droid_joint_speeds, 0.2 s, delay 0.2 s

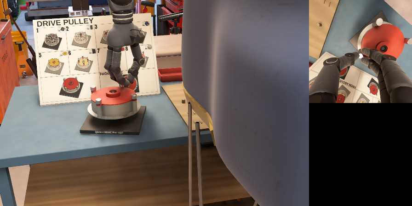R joints 97 2 -111 100 -69 4 74, 643 174 120, 0 -1 -100, -39 92 0, 5, tips 0 -14 176, 15 12 178, -15 13 178. Torso joints 851. Camera -428 410 534, 87 -26 -42, -30 -95 -2

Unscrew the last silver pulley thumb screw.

[-0.18, 0.02, 0.23, -0.08, -0.27, -0.09, 1.80, 0.97, 0.000, 0.000, 0.000, 0.000, 0.000, 0.000, 0.000, 0.000, 0.000, -0.001]
